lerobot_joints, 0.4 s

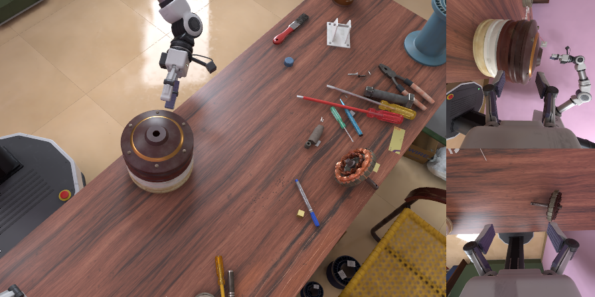R joints 129 -16 66 11 -63 7, 661 -97 239, 0 0 -100, 0 -100 0, 96. L joints 137 79 87 18 -60 -40, 482 485 132, 48 -83 -29, 14 -25 96, 60. Torso joints 618. Camera 949 106 1006, -27 38 -89, 74 67 6
{"right_j1.pos": 129.2, "right_j2.pos": -16.2, "right_j3.pos": 65.6, "right_j4.pos": 11.5, "right_j5.pos": -62.8, "right_j6.pos": 7.5, "right_grip.pos": 100, "left_j1.pos": 137.4, "left_j2.pos": 79.0, "left_j3.pos": 87.0, "left_j4.pos": 18.0, "left_j5.pos": -59.7, "left_j6.pos": -39.6, "left_grip.pos": 62, "t1.pos": 618.4}

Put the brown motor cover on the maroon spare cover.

{"right_j1.pos": 129.2, "right_j2.pos": -16.2, "right_j3.pos": 65.6, "right_j4.pos": 11.5, "right_j5.pos": -62.8, "right_j6.pos": 7.4, "right_grip.pos": 100, "left_j1.pos": 135.6, "left_j2.pos": 77.9, "left_j3.pos": 76.4, "left_j4.pos": 14.1, "left_j5.pos": -75.4, "left_j6.pos": -38.4, "left_grip.pos": 100, "t1.pos": 618.4}
